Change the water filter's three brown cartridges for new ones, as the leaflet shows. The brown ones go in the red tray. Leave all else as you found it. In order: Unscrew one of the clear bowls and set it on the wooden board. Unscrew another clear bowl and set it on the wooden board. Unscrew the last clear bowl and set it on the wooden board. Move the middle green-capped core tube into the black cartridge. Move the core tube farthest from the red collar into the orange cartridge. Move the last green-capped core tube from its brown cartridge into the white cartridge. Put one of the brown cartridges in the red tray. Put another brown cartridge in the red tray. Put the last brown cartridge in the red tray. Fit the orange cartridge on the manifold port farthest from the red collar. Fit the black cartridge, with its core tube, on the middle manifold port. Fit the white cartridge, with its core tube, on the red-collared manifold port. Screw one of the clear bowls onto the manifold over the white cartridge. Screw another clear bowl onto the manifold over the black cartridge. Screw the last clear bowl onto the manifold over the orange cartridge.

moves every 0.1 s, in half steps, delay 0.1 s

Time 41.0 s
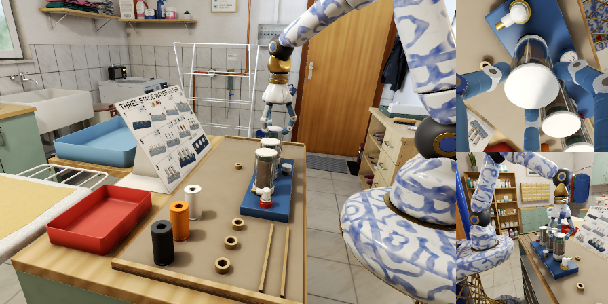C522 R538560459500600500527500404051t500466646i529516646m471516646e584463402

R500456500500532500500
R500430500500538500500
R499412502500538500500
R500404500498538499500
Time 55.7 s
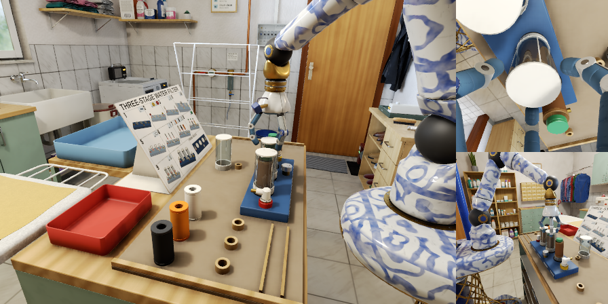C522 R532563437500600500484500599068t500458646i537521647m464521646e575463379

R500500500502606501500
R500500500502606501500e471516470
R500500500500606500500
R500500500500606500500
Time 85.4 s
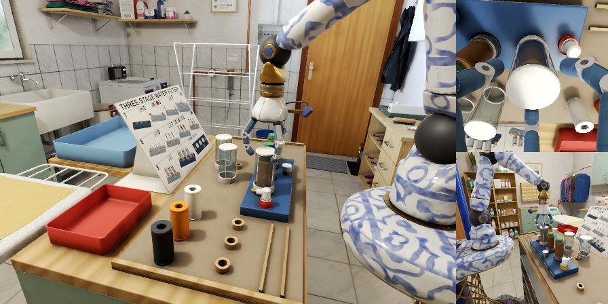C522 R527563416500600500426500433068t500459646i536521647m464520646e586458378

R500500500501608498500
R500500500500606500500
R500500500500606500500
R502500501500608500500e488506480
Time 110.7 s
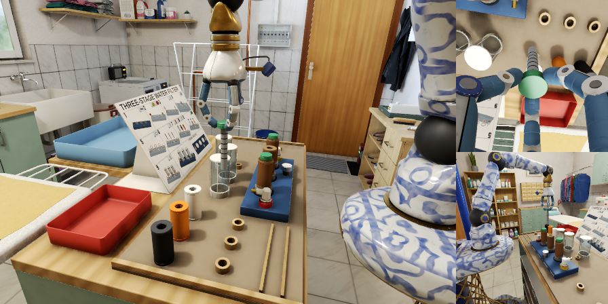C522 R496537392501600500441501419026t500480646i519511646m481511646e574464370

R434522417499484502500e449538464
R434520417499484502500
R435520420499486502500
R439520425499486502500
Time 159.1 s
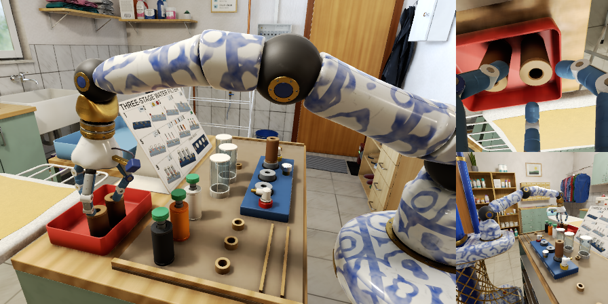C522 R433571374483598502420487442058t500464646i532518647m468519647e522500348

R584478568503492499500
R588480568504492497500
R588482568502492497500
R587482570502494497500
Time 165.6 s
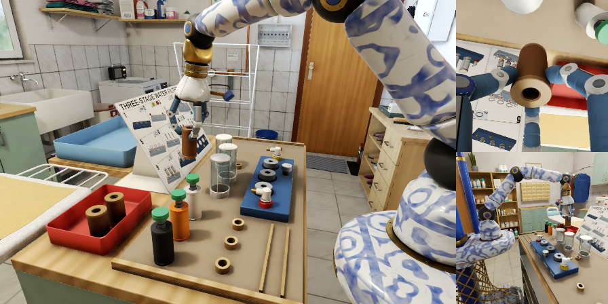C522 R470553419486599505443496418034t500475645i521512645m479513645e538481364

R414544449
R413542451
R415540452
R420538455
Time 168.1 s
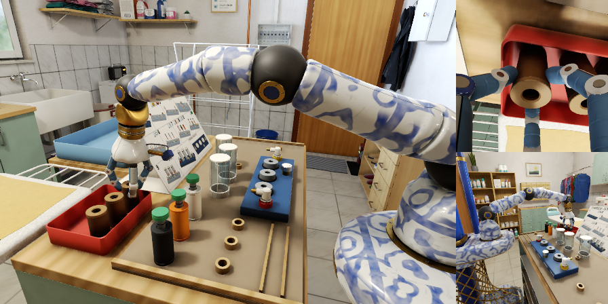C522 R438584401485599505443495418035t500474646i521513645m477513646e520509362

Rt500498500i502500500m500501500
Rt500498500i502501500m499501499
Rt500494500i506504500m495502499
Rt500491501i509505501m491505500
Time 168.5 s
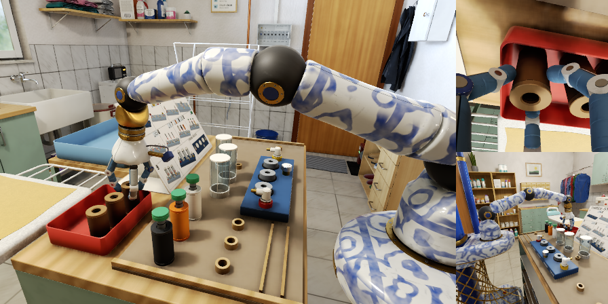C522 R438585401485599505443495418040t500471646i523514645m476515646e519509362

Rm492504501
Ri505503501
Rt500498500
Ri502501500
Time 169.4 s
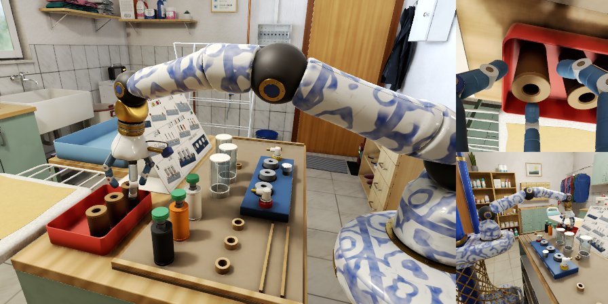C522 R438579401485599505443495418060t500462647i533519647m467519647e521506362

R523442463499498497500
R541460440498496495500
R550468423499494493500
R553470418499494493500
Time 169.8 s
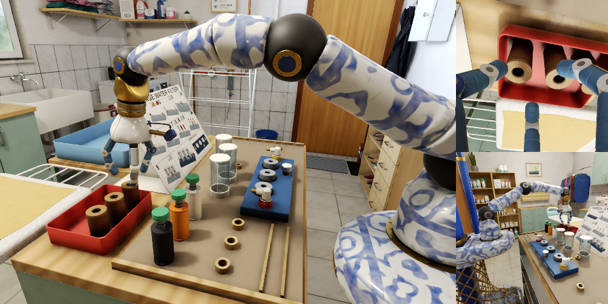C522 R445568391486599504445496417060t500462647i533519646m467519647e527492353

R554472416498496492500e541444440
R554474416498496492500e541452443
R554474416498494492500
R556474417499494493500
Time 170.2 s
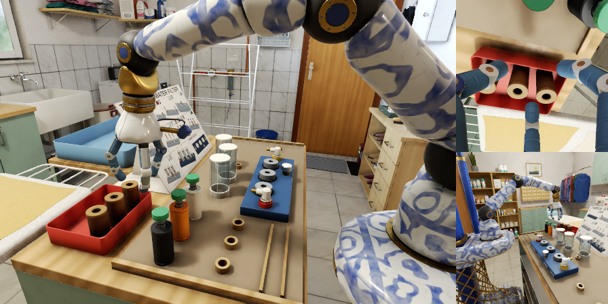C522 R455563376490599503447497415060t500462647i533519646m467519647e535483344

R554474416499494493500
R554474416499494490500
R551474421499496490500
R548476426498496492500
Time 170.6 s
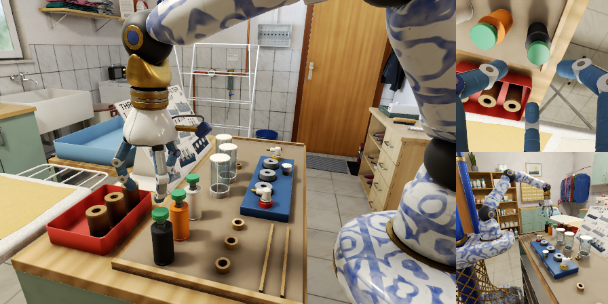C522 R468556356495600501451499413060t500462647i533519646m467519647e549472334

R537482443498494492500
R524490461498494492500
R511496481
hold
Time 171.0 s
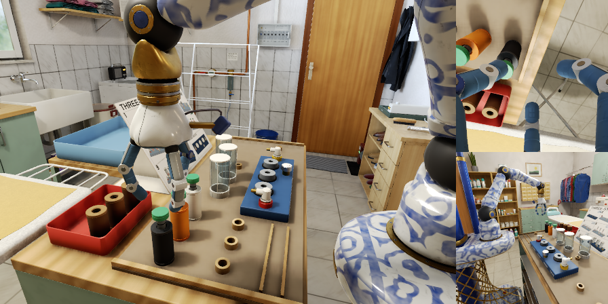C522 R475553345500600500454500411060t500462647i533519646m467519647e553469332

hold
hold
hold
B499493500
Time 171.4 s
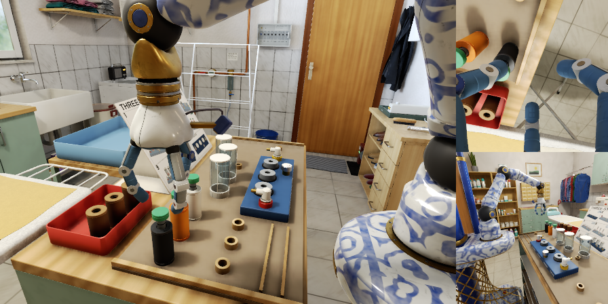C522 R476553345500600500455500411060t500462647i533519646m467519647e553469332

B496482500
B494470500
B493462500
B492458500
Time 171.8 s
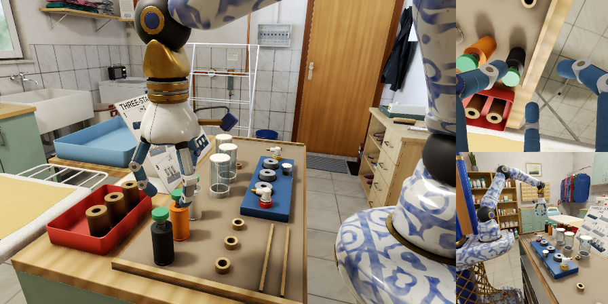C522 R480553353500600500455500411060t500462647i533519646m467519647e558469343

B491458500
B492461500
B494469500
B496481500
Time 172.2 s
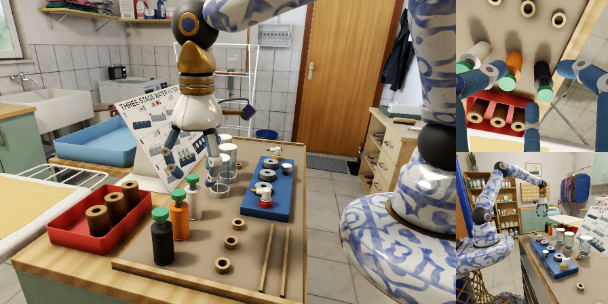C522 R488553369500600500455500411060t500462647i533519646m467519647e566469358

hold
hold
hold
hold
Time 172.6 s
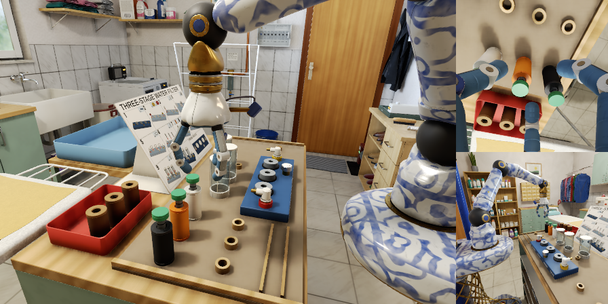C522 R490553371500600500455500411060t500462647i533519646m467519647e567469359

hold
hold
R484512505500512500500
R466524511500522500500
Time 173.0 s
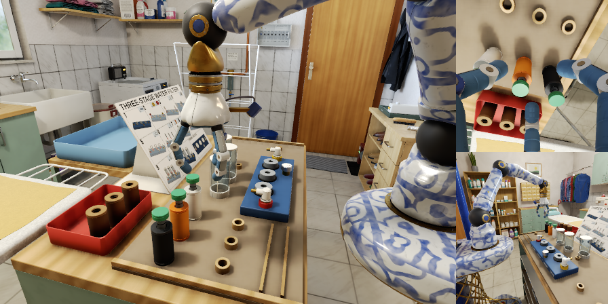C522 R489553371500600500454500411060t500462647i533519646m467519647e566470359

R447538516500526500500
R438544520500526500500
R446538518499528502500
R463528513501526503500
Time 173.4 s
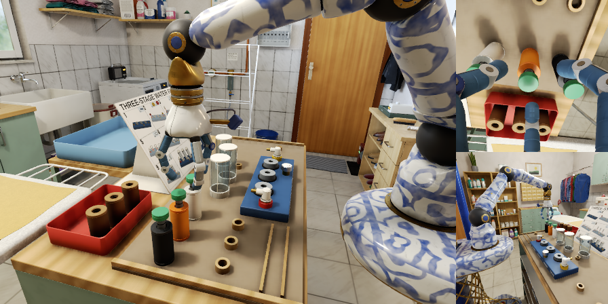C522 R479560374501600500439501420060t500462647i533519646m467519647e556478359

R482512508501516503500
R494504503
hold
hold
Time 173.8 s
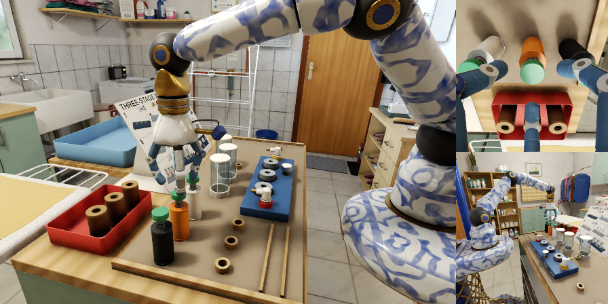C522 R474564376500600500430500429060t500462647i533519646m467519647e551483359

hold
hold
R500498500
hold
R502498501
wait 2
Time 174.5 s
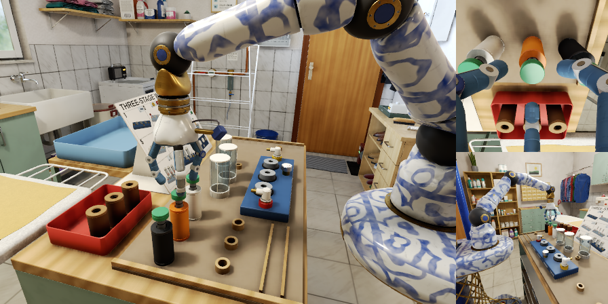C522 R474564376500600500430500429060t500462647i533519646m467519647e552482359

hold
R497514501
R495530502
R497542501
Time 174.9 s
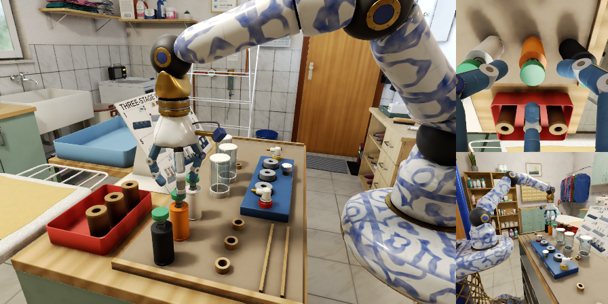C522 R474566376500600500430500429060t500462647i533519646m467519647e551483359

R500548500
R500550500e487518490
R500548500
R500542500
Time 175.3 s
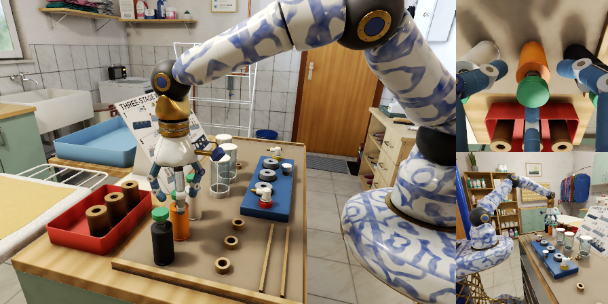C522 R473578376500600500430500429060t500462647i533519646m467519647e548487358

R502532501
R502518501
hold
hold
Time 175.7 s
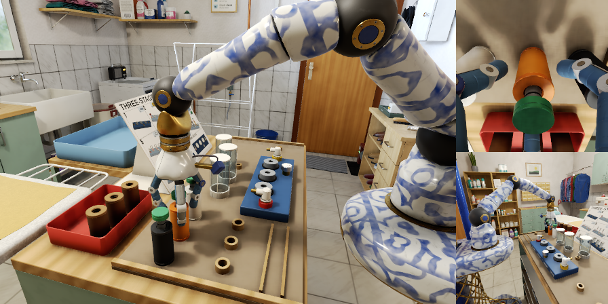C522 R474582376500600500430500429060t500462647i533519646m467519647e547489358

hold
Rt500505500i495497500m505497500
Rt500511500i491494500m510494500
Rt500512500i490494500m510494500
Rt500502499i497499499m503498499
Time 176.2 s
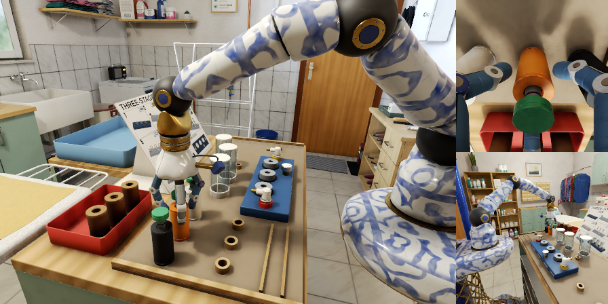C522 R474582376500600500430500429042t500472647i526515647m475515647e547489358

Rt500509497i488494496m511493496
Rt500515494i480489491m520489491
Rt500521492i475485487m525486487
Rt500520491i475485486m526486485
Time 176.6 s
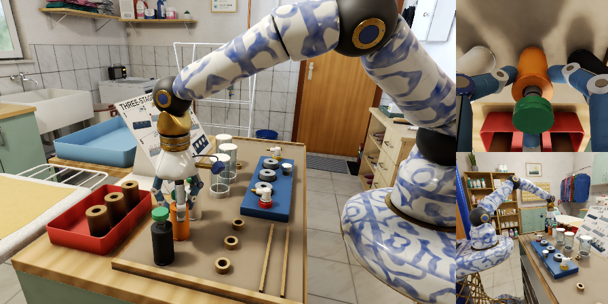C522 R474582376500600500430500429035t500475645i523513645m478512646e547489358

R500488500
R500468500
R500442500m526487486
R503418502
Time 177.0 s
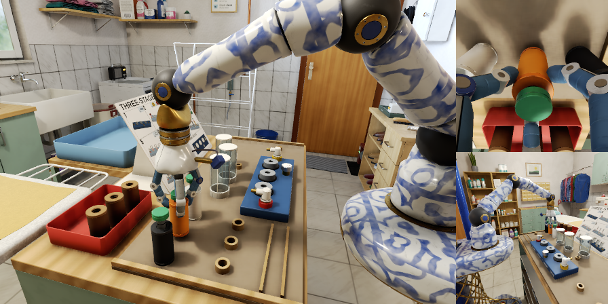C522 R474576376500600500430500428035t500476645i523513645m478512645e548486358

R507400508500504500500
R514394517501508498500e527470508
R520400530501512498500e526470510
R530410540498514499500e530466517
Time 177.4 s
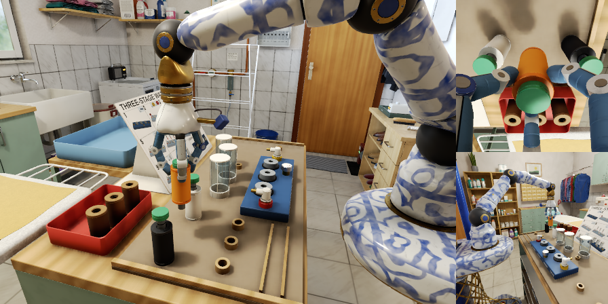C522 R476554380500600500426500432035t500476645i523513645m478512645e555479360

R544430557498514499500
R556460573501514498500
R564482582501514498500
R567492586501514498500
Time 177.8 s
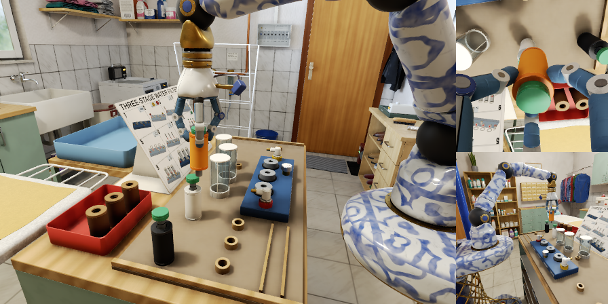C522 R488544394500600500420500441035t500476645i523513645m478512645e563470366

R566494587501514498500
R567496586500514500500
R567498586500514500500e528482523
R567500586501516498500
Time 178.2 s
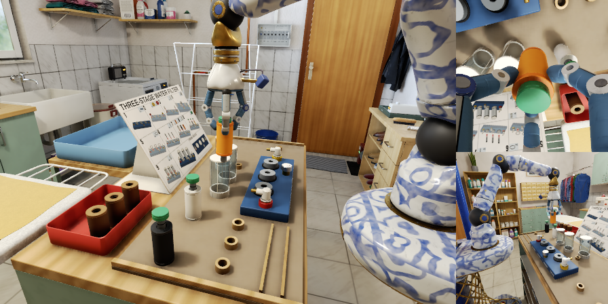C522 R500543411499600500414499448035t500476645i523513645m478512645e569466371

R565506585501516498500
R566516583501514498500
R564524582501514498500i474486486m526488486
R563532579501514498500
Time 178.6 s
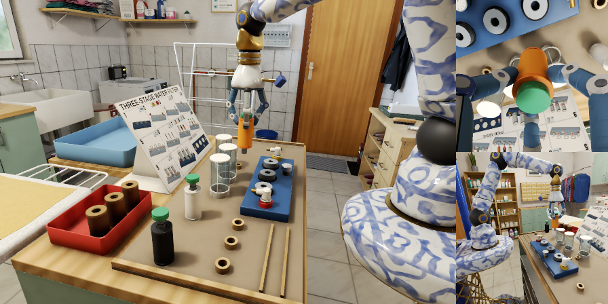C522 R514546429500600500409500458035t500476645i523513645m478512645e573463377

R562538581500514500500e491506525
R563540579500514500500
R560538577503514499500
R559536575503514499500
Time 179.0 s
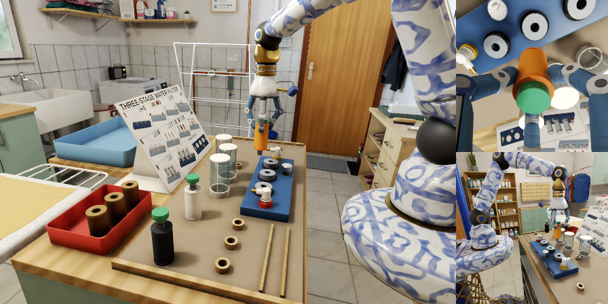C522 R529555449500600499405500469035t500476645i523513645m478512645e571465385

R550530562500514500500
R536522546500514500500
R521512528503510499500
hold
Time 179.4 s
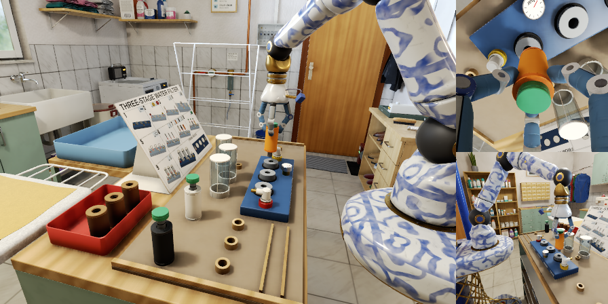C522 R538561459500600499402500478035t500476645i523513645m478512645e569467391

hold
R500500500
hold
R501506498500502500500
R504514497
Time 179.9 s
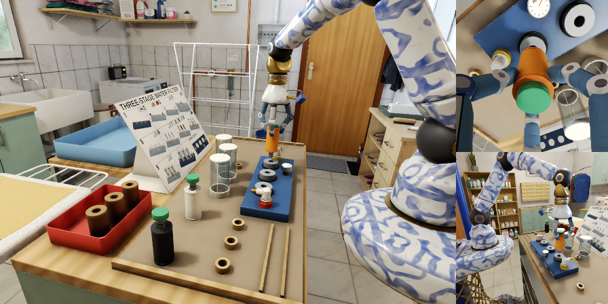C522 R538561460500600500402500479035t500476645i523513645m478512645e568467391

R504520497
R503522499
R500520500
R498520499
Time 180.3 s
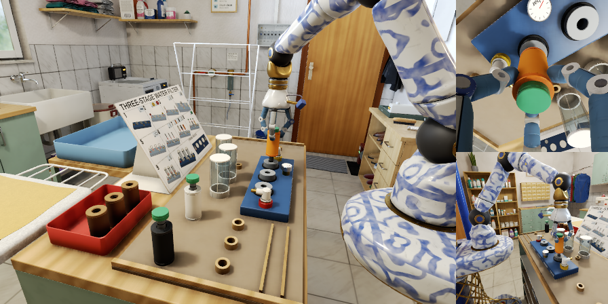C522 R538566459500600500402500479035t500476645i523513645m478512645e567468392

R500522500t500518492i474487486e486510501
R500524500
R500518500
R500508500
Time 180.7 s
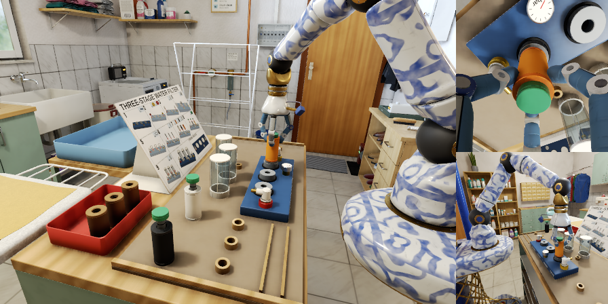C522 R538571459500600500402500479035t500476645i523514645m478513645e565470392

hold
R500502500
hold
Rt500509496i486493494m514494494
Rt500499500i499500500m501500500
Ri501500500m499500500
Rt500499500i501500500m499501500
Rt500498500i501501500m499501500
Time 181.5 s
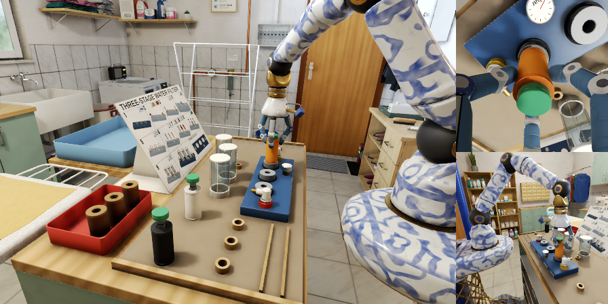C522 R538571459500600500402500479039t500474645i524515646m476514646e565470392

Rt500497500i502501500m498501500
Rt500490500i508505500m492505500
Rt500490501
Ri506503501
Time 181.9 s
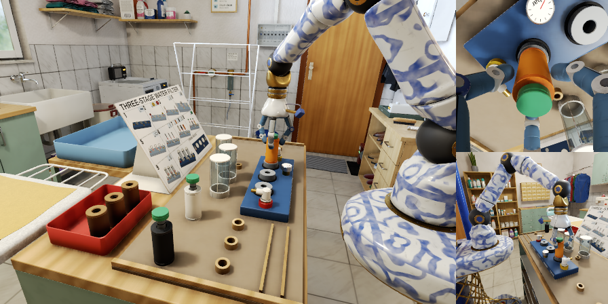C522 R538571459500600500402500479054t500466646i530518646m470517646e565470392

Rm497502501
R500488500
R500468500t500499500
R499446497
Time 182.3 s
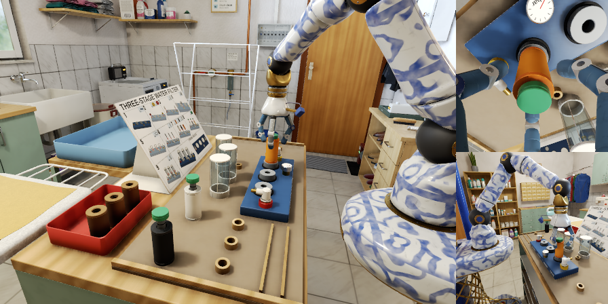C522 R538568459500600500402500479060t500463646i533519647m467519647e566469392

R495430493
R485438478498496499500
R466466451498490499500
R450492430500486500500
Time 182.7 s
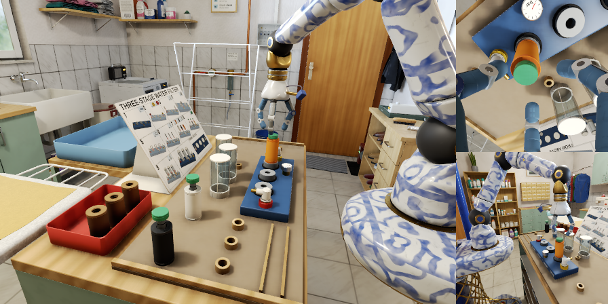C522 R536557456500600500403500477060t500462646i533519647m467519647e570466389

R440504416500484500500e500494459
R438506410498484499500e496498459
R436508409498486499500e496500463
R435508411500486500500e494504467
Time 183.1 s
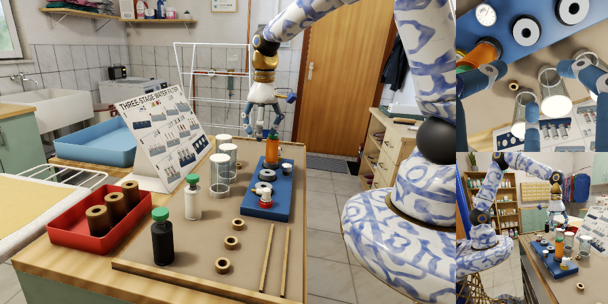C522 R521557435501600500406501465060t500462646i533519647m467519647e571464379

R437508412499486502500e491506467
R436508409499486502500
R436508409499484502500
R436508409499484502500
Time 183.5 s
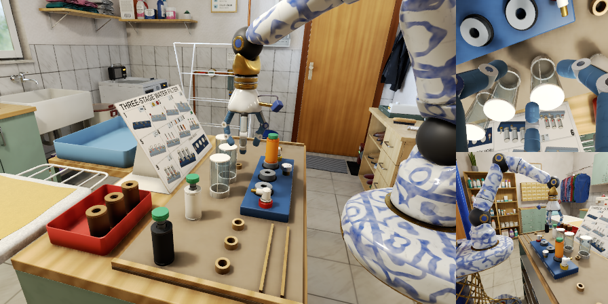C522 R507559415500600501411500455060t500462646i533519647m467519647e569466371

R438508410498486499500
R438508410498486499500
R435508411499484502500e471524465
R435508411499484502500e470528463
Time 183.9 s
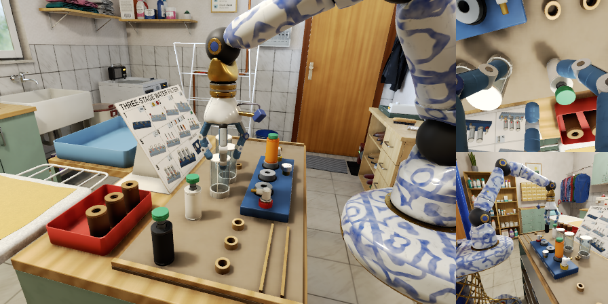C522 R494561396501600500416501445060t500462646i533519647m467519647e563471364

R438508410499486502500
R438508410499486502500
R438508410499486502500
R437508412499484502500
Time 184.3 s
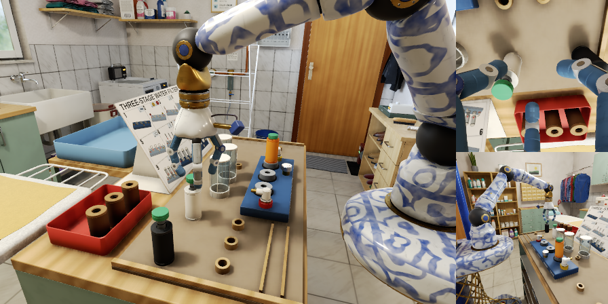C522 R480562376501600501423501437060t500462646i533519647m467519647e556478358

R438508415497484501500
R449508428497486501500
R463506447499486502500e476536482
R478502469499488502500
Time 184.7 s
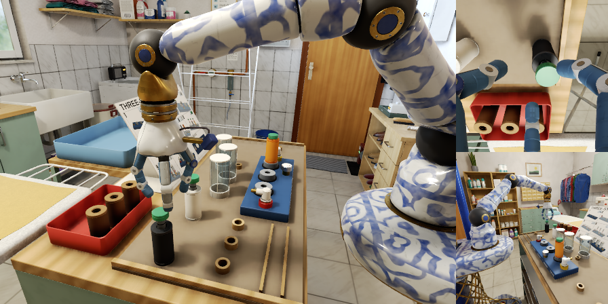C522 R469564360501600500430501428060t500462646i533519647m467519647e549488353

R489500487
hold
hold
hold
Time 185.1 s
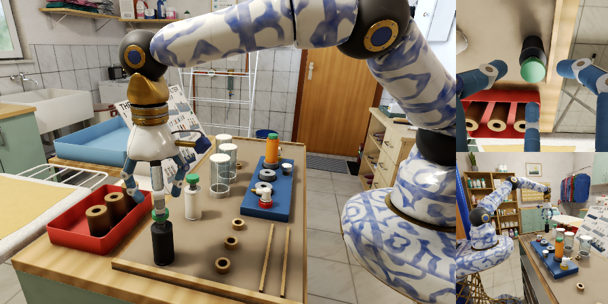C522 R468564358500600500432500426060t500462646i533519647m467519647e548489353

R502514501
R502530501
R500542500
R500548500
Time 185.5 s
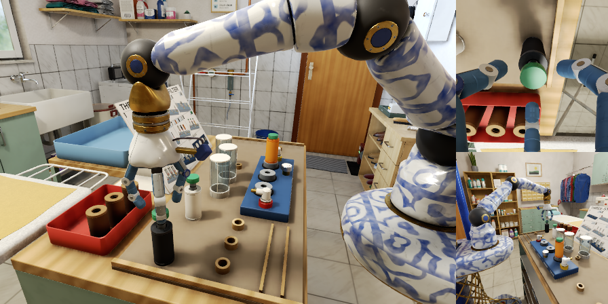C522 R468570358500600500432500426060t500462646i533519647m467519647e547490352

R500550500
R500546500
R502540501
R502532501
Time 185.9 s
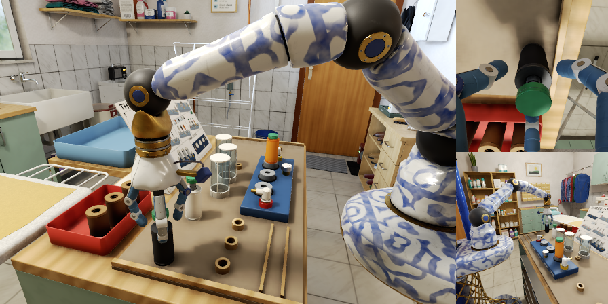C522 R468579358500600500432500426060t500462646i533519647m467519647e546493352

R500518500
hold
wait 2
Rt500505501i495497500m505497500
Rt500511501i490494500m510494500
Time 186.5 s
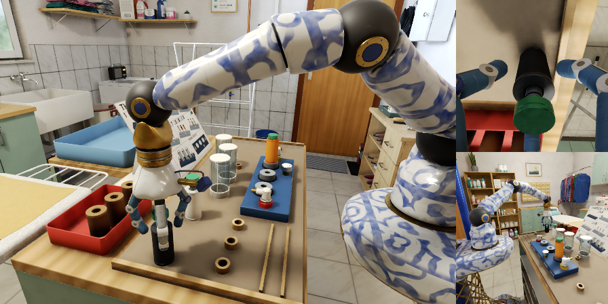C522 R468582358500600500432500426060t500462646i533519647m467519647e545494352

Rt500512500i489494500m511493500
Rt500504499i496497499m505497499
Rt500511496i487492495m513492495
Rt500513495i483490492m516491492
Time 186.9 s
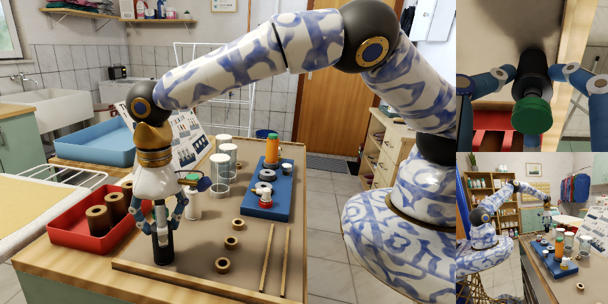C522 R468582358500600500432500426039t500473647i524514647m476514647e545494352

R500486500t500515495i482490492m518490492
R500466500t500514494i482489491m519490491
R503444504m518490491
R508426509t500513495i483490492m517491492
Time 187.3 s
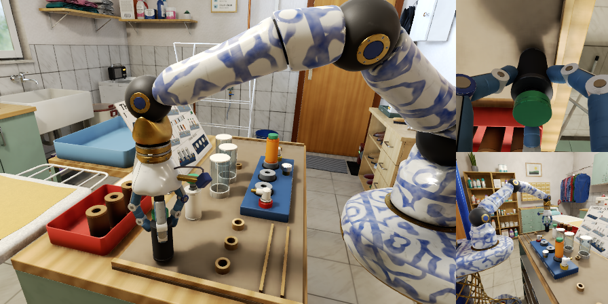C522 R468578358500600500432500426035t500475646i522513646m478512646e546492352

R524430527500502500500i482489491m518490491e531458506
R545450555500508500500t500515494i480488490m520489490e540450511
R561466575500512500500t500517493i478487489m522488489e547444519
R568472584501512498500i479487489
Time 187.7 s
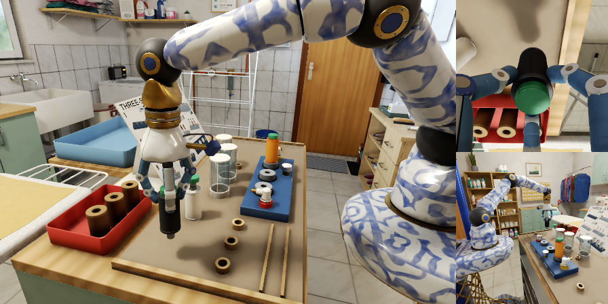C522 R475565367499600500429499429035t500475646i522513646m478512646e555481355

R571474586501512498500t500516493
R571476586501514498500m521489489
R570476588501514498500
R570476588501512498500i480488490
